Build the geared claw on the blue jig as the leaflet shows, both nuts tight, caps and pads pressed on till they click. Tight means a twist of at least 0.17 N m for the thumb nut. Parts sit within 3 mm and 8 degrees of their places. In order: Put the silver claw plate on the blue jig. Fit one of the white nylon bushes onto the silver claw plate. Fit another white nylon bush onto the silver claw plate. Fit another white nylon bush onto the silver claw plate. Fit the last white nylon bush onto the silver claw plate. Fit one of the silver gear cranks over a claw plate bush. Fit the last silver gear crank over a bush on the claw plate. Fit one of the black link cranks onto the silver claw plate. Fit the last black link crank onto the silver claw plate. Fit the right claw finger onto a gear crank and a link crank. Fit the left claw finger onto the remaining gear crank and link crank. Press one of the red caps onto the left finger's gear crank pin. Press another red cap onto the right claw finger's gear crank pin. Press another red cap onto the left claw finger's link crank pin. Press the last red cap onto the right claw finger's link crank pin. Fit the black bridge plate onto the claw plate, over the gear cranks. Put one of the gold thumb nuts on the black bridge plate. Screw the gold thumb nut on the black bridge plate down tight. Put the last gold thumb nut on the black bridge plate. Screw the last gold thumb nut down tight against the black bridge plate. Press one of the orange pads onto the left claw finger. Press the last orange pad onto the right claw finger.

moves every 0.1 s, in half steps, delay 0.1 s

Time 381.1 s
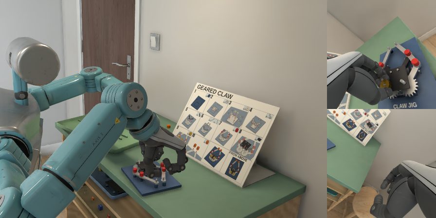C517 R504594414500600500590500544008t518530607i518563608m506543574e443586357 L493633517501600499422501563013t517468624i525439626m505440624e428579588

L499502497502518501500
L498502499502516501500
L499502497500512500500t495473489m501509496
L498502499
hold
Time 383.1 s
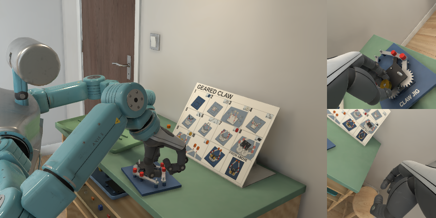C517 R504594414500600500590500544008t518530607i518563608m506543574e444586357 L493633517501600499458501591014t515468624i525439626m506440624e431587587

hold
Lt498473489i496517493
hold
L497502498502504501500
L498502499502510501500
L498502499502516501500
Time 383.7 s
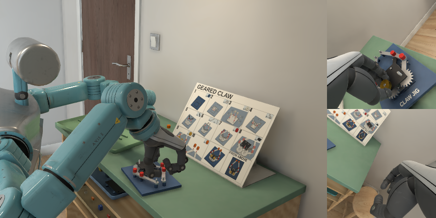C517 R504594414500600500590500544008t518530607i518563608m506543574e444586357 L493633516501600499459501591014t515468624i525439626m506440624e431588587

L497502498502516501500
L497502498500516500500
L497502498499516502500
L498502499502518501500
L497502498502518501500
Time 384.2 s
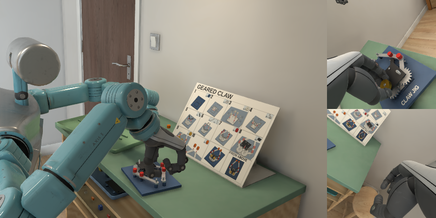C517 R504594414500600500590500544008t518530607i518563608m506543574e444586357 L493633516501600499471501596014t515468624i524439626m506440624e433590585

L497502498502518501500
L497502498500516500500
L497502498500516500500
L497502498502518501500
L497502498502514501500
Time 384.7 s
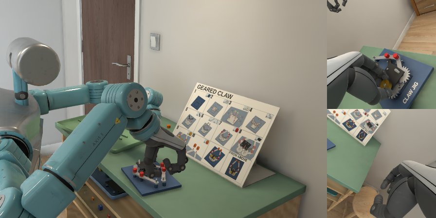C517 R504594414500600500590500544008t518530607i518563608m506543574e444586357 L493633516501600499484501599014t516469624i524439626m506441624e435591583

hold
Lt495472489i497518493m500508497
hold
hold
L496502500502510501500e504496493
L496502500502514501500
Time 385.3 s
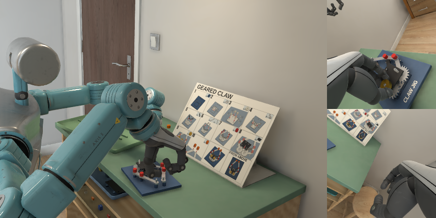C517 R504594414500600500590500544008t518530607i518563608m506543574e444586357 L493633516501600499489501599013t516469624i525439626m505441625e435592581

L497502498501516503500
L497502498499516502500
L497502498500516500500
L496502500502514501500
L497502498502510501500t494473488m501508496
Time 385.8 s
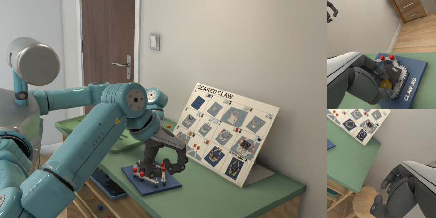C517 R504594414500600500590500544008t518530607i518563608m506543574e444586357 L493633516501600499501501600013t517469624i525439626m505441625e437592579

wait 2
L496502500
hold
Lt496486495i497509497m500504498
Lt500501500i500501500m500501500
Li500499500m500499500
Lt500501500i501498500m500498500
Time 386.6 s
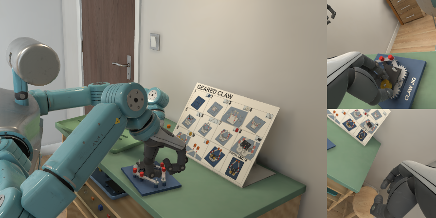C517 R504594414500600500590500544008t518530607i518563608m506543574e443586357 L493632516501600499504501600016t517471624i525439626m505441624e438592578

Lt499501500i500497500m500497500
L497500501t499502500i500497500m500497500
Lt498505500i500492500m501493500
Li499492500m501492500
Lt499502500i499493500
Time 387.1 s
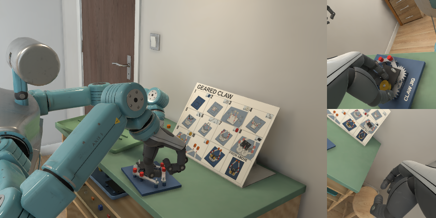C517 R504594414500600500590500544008t518530607i518563608m506543574e443586357 L493633516500600499505501600026t516475624i525433625m505434625e438592578

Li498497500m501498501
L500492500i499501500
L500478500
L500470500i500502500m500501500
L502472501500498500500
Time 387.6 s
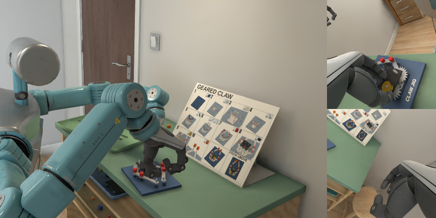C517 R504594414500600500590500544008t518530607i518563608m506543574e444586357 L493630516500600499505501600030t516476624i523430625m506430626e438591578

L503482499
L503492499
hold
hold
hold
L496494510500492500500t499503500i500498500m500497500
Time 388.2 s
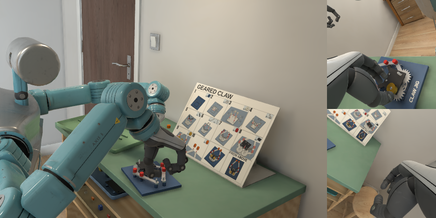C517 R504594414500600500590500544008t518530607i518563608m506543574e444586357 L493626516500600499504501600030t516476624i524430625m506431626e438589577

L493488522500484500500e482486529
L489486536500476500500e467484545
L486488545499470502500
L482492555499466502500
L480496558500464500500
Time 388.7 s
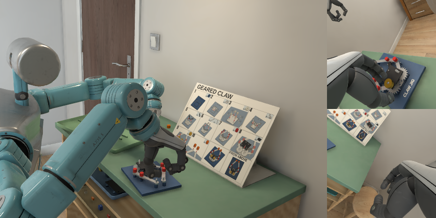C517 R504594414500600500590500544008t518530607i518563608m506543574e444587357 L491624523500600499488501599035t515478624i524429625m506428626e432587585

L480496561500462500500
L481496559500462500500
L481498559500464500500e443490545
L480500561500464500500e441488541
L480500561500462500500
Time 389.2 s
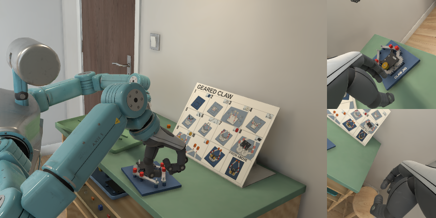C517 R504594414500600500590500544008t518530607i518563608m506543574e444587357 L486623538501600499455501590035t515479624i524429625m506428626e418585599

L479500560500462500500
L480500561499462502500
L483500560499464502500
L481500559502464501500
L479500560502462501500
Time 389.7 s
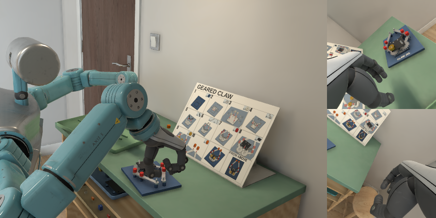C517 R504594414500600500590500544008t518530607i518563608m506543574e443586357 L481623554500600499428501569035t515479624i524429625m506428626e403585607

L480500561500462500500
L480500561500464500500e451496514
L481500559500464500500
L481500559500462500500
L480500561502462501500
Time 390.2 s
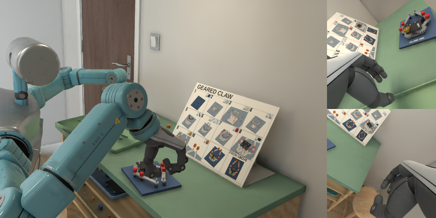C517 R504594414500600500590500544008t518530607i518563608m506543574e443586357 L476623570501600499409501541035t515479624i524429625m506428626e389585612

L480500561502462501500
L481500559500462500500
L479500560500462500500
L480498561500464500500
L481500559502464501500
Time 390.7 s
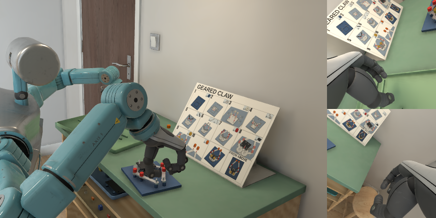C517 R504594414500600500590500544008t518530607i518563608m506543574e443586357 L471623586501600499400501507035t515479624i524429625m506428626e379587614

L481500559502462501500
L480500561500462500500
L480500561500462500500
L480502561502462501500
L481502559502462501500
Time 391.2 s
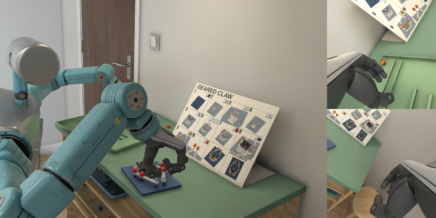C517 R504594414500600500590500544008t518530607i518563608m506543574e443586357 L465623602501600499404500474035t515479624i524429625m506428626e372589614

L481502559500464500500
L481502559500464500500
L480504561502462501500
L480508561502462501500
L481512556500464500500
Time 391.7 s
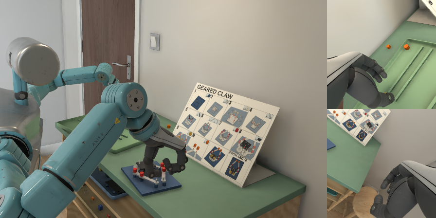C517 R504594414500600500590500544008t518530607i518563608m506543574e443586357 L460624618500600500418500443035t515479624i524429625m506428626e369590614

L482518550500466500500
L486524541502470501500
L493528526502478501500
L498528511500486500500
L499518502
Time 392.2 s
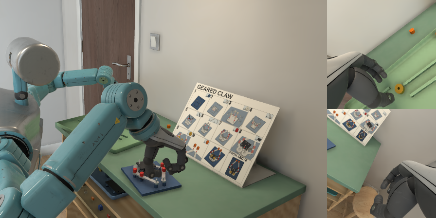C517 R504594414500600500590500544008t518530607i518563608m506543574e443586357 L456629630500600500437500422035t515479624i524429625m506428626e368591614

L500506500
Le499492502
hold
hold
hold
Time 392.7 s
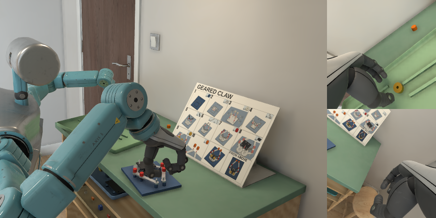C517 R504594414500600500590500544008t518530607i518563608m506543574e443586357 L456631630500600500439500421035t515479624i524429625m506428626e368591614

L508514495
L514528490
L513538491
L506540494
L501536498
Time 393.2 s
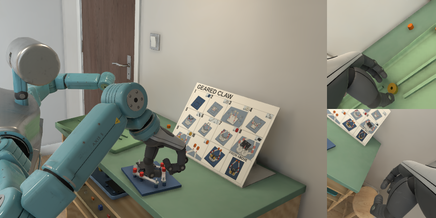C517 R504594414500600500590500544008t518530607i518563608m506543574e443586357 L458636629500600500439500421035t515479624i524429625m506428626e370591614

L500526500
L500514500
hold
hold
Lt500496500i500503500m500503500
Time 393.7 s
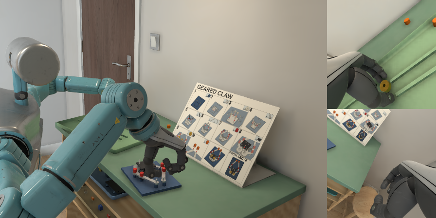C517 R504594414500600500590500544008t518530607i518563608m506543574e443586357 L459641628500600500439500421035t515479624i524429625m506428626e370592614

Lt500494500i500505500m500506500
Li500505500
Lt500495500i500505500m500506500
Lt500496500i500505500m500506500
Lt500496500i500505500m500506500
Lt500498500i500505500m500503500
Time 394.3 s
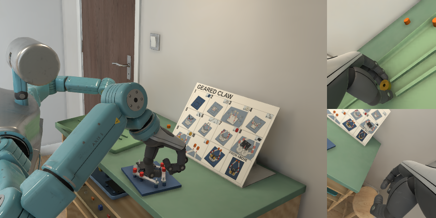C517 R504594414500600500590500544008t518530607i518563608m506543574e443586357 L459641628500600500439500421021t515472624i524436626m506436626e370592614

Lt500496499i500502499m500502499
Lt501488496i499505498m500505497
Lt502480494i499508497m499509496
L500494500t502479493i498509497m499510496
L499480502i498510497
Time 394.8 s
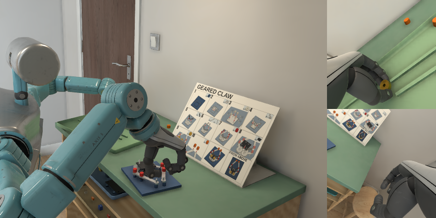C517 R504594414500600500590500544008t518530607i518563608m506543574e443586357 L459642628500600500439500421017t515470624i524438625m506438625e370592614

L500460500
L500444500
L500440500t501487496i499508497m500506497
L500446500
L500460500
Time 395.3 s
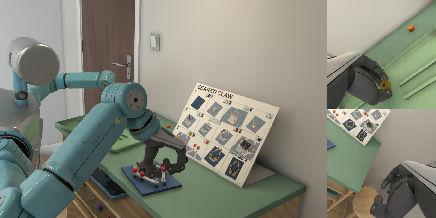C517 R504594414500600500590500544008t518530607i518563608m506543574e443586357 L458631628500600500439500421016t515469624i523437625m506439625e370591614

Li499508498m500506498
hold
hold
hold
L505490482503506499500
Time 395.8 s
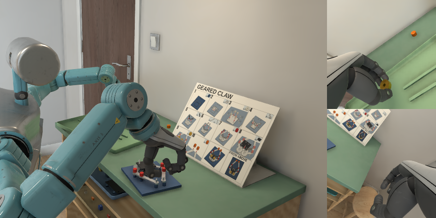C517 R504594414500600500590500544008t518530607i518563608m506543574e443586357 L458626628500600500439500421016t515470624i524438625m506439625e371590614

L510482459503514499500
L516482434500522500500
L519488417499528502500e513486501
L522494402500532500500e517484499
L524494395500534500500
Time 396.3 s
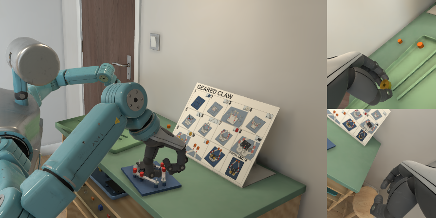C517 R504594414500600500590500544008t518530607i518563608m506543574e444586357 L461623616500600501428500430016t515470624i524438625m506439625e373588614

L524498392498536499500
L524500392498536499500t500486496
L522500391499536502500t500484495i499509497m500507497
L524500392499536502500t500486496i499508497m500506497e548480492
L524500392498536499500e554478487
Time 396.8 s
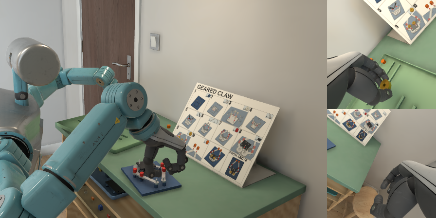C517 R504594414500600500590500544008t518530607i518563608m506543574e444586357 L467623588500600501410501456016t515470624i524438625m506439625e382585613

L524500392498536499500t501485496
L524500392500536500500t501486496m500506498
L524500392500536500500i499507498
L524500392498536499500e569484470
L525500393498536499500t501485496i498508498e569484466
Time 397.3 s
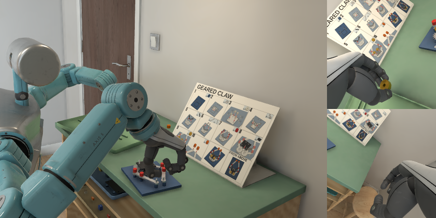C517 R504594414500600500590500544008t518530607i518563608m506543574e444587357 L474623559500600501401501488016t514470624i524438625m506439625e398580609

L524500392498536499500t501486496e571484460
L524500392499536502500e570486457
L524502392499536502500t502484495i499509497m500508497
L522504393498536499500t502482494i499510496
L520508401498532499500t502480493i499511496m500509496
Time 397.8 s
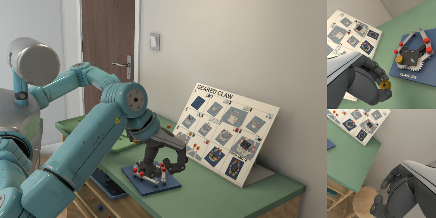C517 R504594414500600500590500544008t518530607i518563608m506543574e444586357 L480623531500600501402500520016t515469624i523438625m506438625e416577598

L519512415498528499500
L513522442498520499500t502484495i498509497m499508497e535508468
L508528469498512499500t502486496i498508498m499507497
L504520490t502484495i498509497m499508497
L499506497500502500500t501487496i498508497m500506497
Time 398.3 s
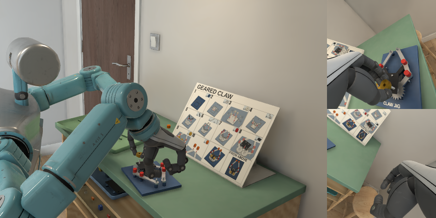C517 R504594414500600500590500544008t518530607i518563608m506543574e444586357 L484627512500600500409500541016t515469624i524438625m506439625e428579588

hold
L500500500i499508498
Lt501486496m500506498
hold
hold
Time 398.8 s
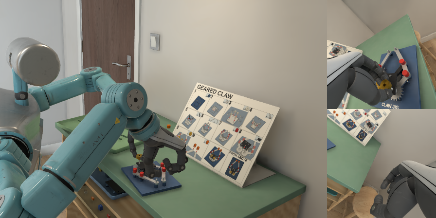C517 R504594414500600500590500544008t518530607i518563608m506543574e444586357 L484628512500600500409500542016t515470624i524438625m507439625e428579588

L499502502
L499504502
L499508502
L500510500
hold
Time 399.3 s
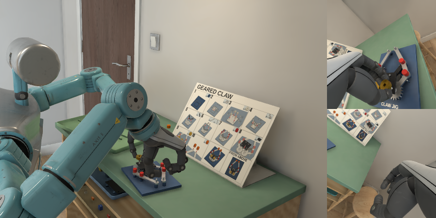C517 R504594414500600500590500544008t518530607i518563608m506543574e444586357 L484629512500600500409500542016t515470624i524438625m507439625e428580588

hold
L500500500
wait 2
L500508500
L500514500
hold
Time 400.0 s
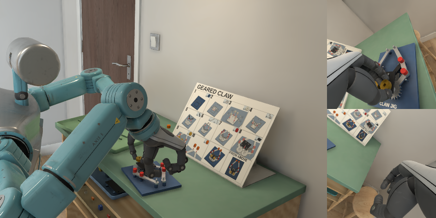C517 R504594414500600500590500544008t518530607i518563608m506543574e444586357 L484631512500600500409500542016t515470624i524438625m507439625e428580588

hold
L500502500
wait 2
L500502500500538500500t503483495i498510497m499507497
L500502500500576500500t503480493i498511496m499509496
L500502500500592500500
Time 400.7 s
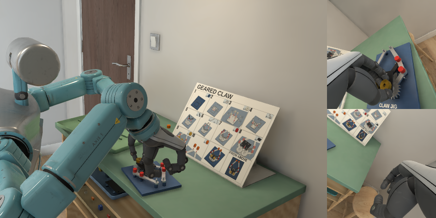C517 R504594414500600500590500544008t518530607i518563608m506543574e444586357 L484632512500600500418500557016t515470624i524438625m506439625e428582589

L500502500500594500500
L500500500500596500500t502481494i497512496m500508497
L500500500500598500500
L500502500500598500500e543526447
L500502500500600500500
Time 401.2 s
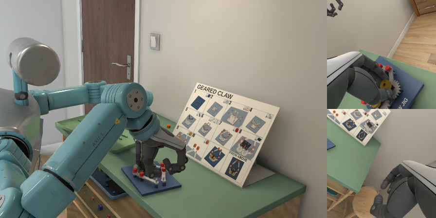C517 R504594414500600500590500544008t518530607i518563608m506543574e444586357 L484632512500600500489500599016t516469624i523437625m506439625e432592586

L500502500500600500500
L500502500500596500500
L500500500501566498500e529492436
L500500500501530498500
hold
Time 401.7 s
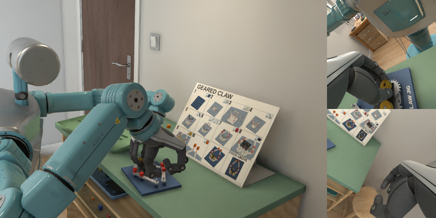C517 R504594414500600500590500544008t518530607i518563608m506543574e444586357 L484632512500600499559501581016t516469624i523438625m506440625e443595567

hold
Lt500483495i499510497m500506498
Lt500493498i500504499m500503499
Lt500501500i500499500m500499500
hold
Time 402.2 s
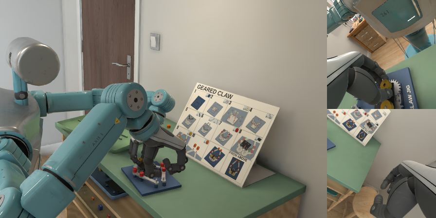C517 R504594414500600500590500544008t518530607i518563608m506543574e443586357 L484632512500600499560501580018t516470624i524437626m507439625e443594566

Lt500502500i499498500m500498500
Lt500502500i499498500m500498500
Lt500504500i500496500m500495500
Li501496500m500493500
Lt499503500m500495500
Lt499501500
L500498500500498500500
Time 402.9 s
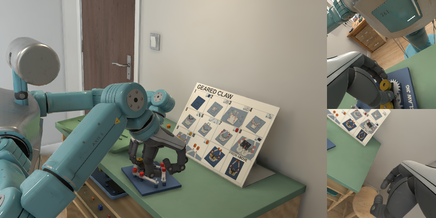C517 R504594414500600500590500544008t518530607i518563608m506543574e443586357 L484632512500600499560501580029t516475624i524431626m506431625e443594566

L500498500500468500500
L500498500500432500500
L499498502500412500500e456496584
L499498502500406500500
L497498501498406499500
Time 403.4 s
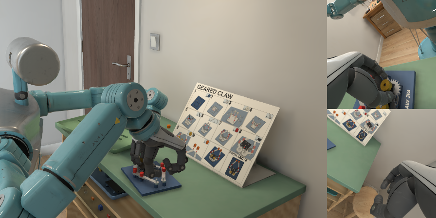C517 R504594414500600500590500544008t518530607i518563608m506543574e444586357 L484631512500600500532500595030t515475624i524431626m506431625e438594577

L497498501497406501500e455470557
L498500499497406501500
L500500500498408499500
L498500499498410499500
L498500499498410499500
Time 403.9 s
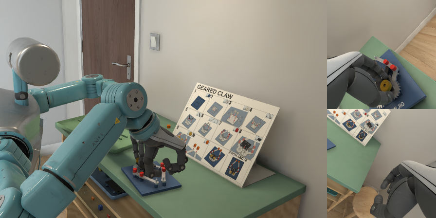C517 R504594414500600500590500544008t518530607i518563608m506543574e444586357 L484631512500600500451500587030t515475624i524431626m506431625e428586590

L501500498498432499500e503468488
L503500499498468499500
hold
L500500500
hold
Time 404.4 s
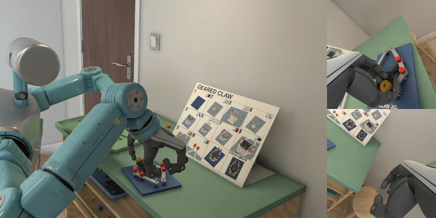C517 R504594414500600500590500544008t518530607i518563608m506543574e444586357 L484632512501600500413501549030t515475624i524431626m506431625e428579589

hold
Li500501500m500501500
Lt500495500i500506500m500505500
hold
Li500506500m500505500
Lt500501500i500506500m500505500
Li500506500m500505500
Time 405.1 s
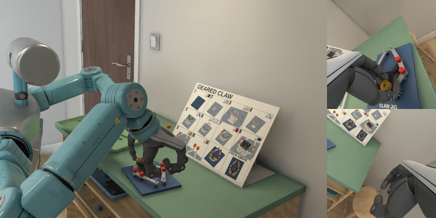C517 R504594414500600500590500544008t518530607i518563608m506543574e444586357 L484631512501600500413501549021t515472624i524437626m506436626e428579589

Li500501500m500506500
L499502502500506500500t500495499i499504499m500502499
L497502501500516500500t501486497i499507497m500504497
L497502501499532502500t502480494i498512496m499508495
L500502500502550501500t502480494i498513495m499510495
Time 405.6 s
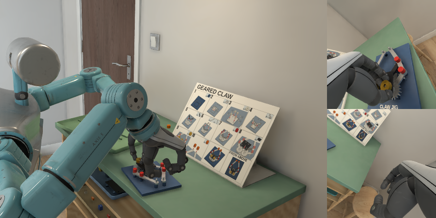C517 R504594414500600500590500544008t518530607i518563608m506543574e444586357 L484632512501600500417501556017t515471624i524439626m507439625e427580589

L500502500502568501500i498514495m499510496
L500502500500582500500
L499502502500590500500
L499502502500594500500t502480494
L499502502500596500500e540530452
